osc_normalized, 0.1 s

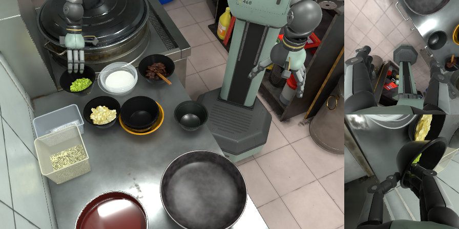R 567 -655 161, 57 14 -81, 57 65 51, 0, tips 0 -9 144, 23 10 147, 0 7 146, -23 10 147. L 557 122 389, 0 0 -100, 0 -100 0, 126, tips 0 76 145, 23 -74 147, 0 -74 147, -23 -74 147. Camera 1235 44 1067, -54 -21 -82, -36 93 0

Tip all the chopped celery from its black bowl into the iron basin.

[0.070, 0.123, 0.033, -0.002, 0.002, 0.017, 1.00, 0.000, 0.000, 0.000, 0.000, 0.000, 0.000, 0.000, 0.000, 0.000, 0.000, 0.000, 0.000, 0.003, -0.001, -0.001, 0.000, 0.000, 0.000, -1.00, 0.000, 0.000, 0.000, 0.000, 0.000, 0.000, 0.000, 0.000, 0.000, 0.000, 0.000, 0.000]
